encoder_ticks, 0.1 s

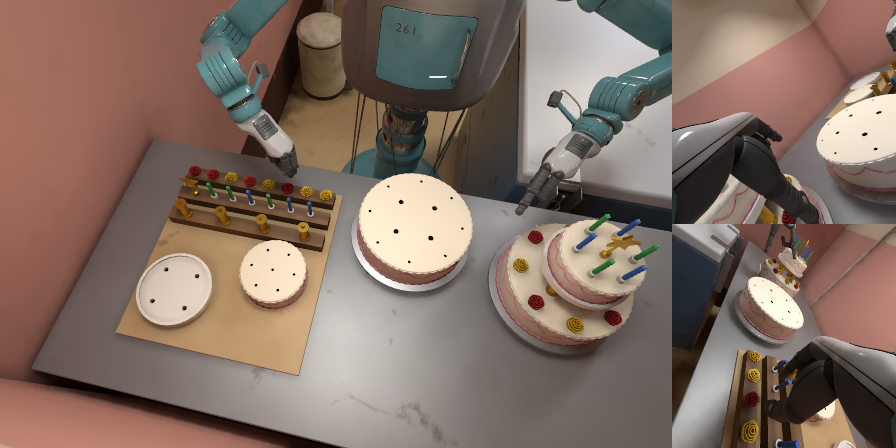R joints 33 46 -15 113 73 -86 -24, 452 -247 135, 0 0 -100, 53 85 0, 23, tips 15 20 124, 16 73 126, 6 44 74. L joints 12 72 -14 134 44 -36 37, 462 240 195, 39 -28 -88, -81 35 -47, 71, tips 15 12 123, 15 -104 124, 6 -44 75. Torso joints 329. Base. Camera 914 -22 842, -44 -10 -89, -22 98 0
2424,2567,1877,3333,2881,1073,1780,23,15,20,124,16,73,126,6,44,74,2185,2872,1888,3575,2548,1639,2464,71,15,12,123,15,-104,124,6,-44,75,329,0,0,2048

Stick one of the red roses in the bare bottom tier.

2420,2566,1877,3331,2881,1075,1777,24,15,20,124,15,73,126,6,44,74,2184,2870,1886,3573,2546,1641,2462,71,15,12,123,15,-106,124,7,-44,75,329,0,0,2048
